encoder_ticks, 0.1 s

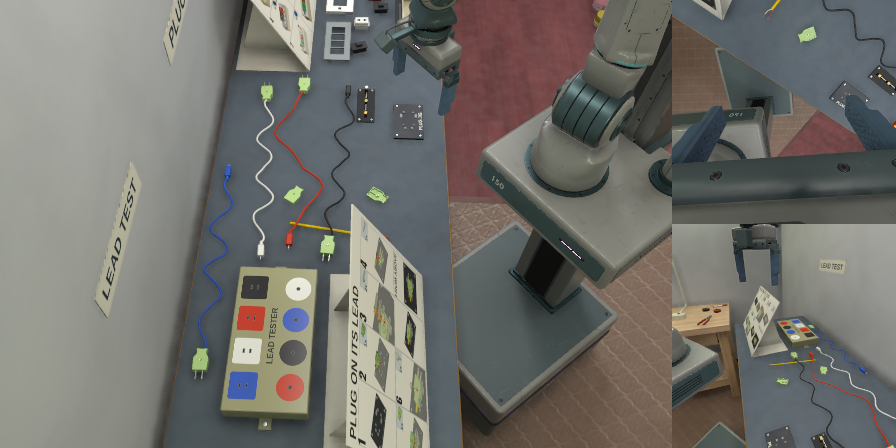R joints -11 -13 -43 125 -10 65 -27, 299 -196 388, 0 0 -100, 0 -100 0, 110. Torso joints 598. Base. Camera 914 384 1238, -32 -44 -84, -80 60 -1
1925,1897,1558,3468,1935,2791,1737,110,598,0,0,2048

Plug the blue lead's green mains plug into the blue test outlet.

1925,1901,1556,3466,1937,2790,1735,110,598,5,0,2050
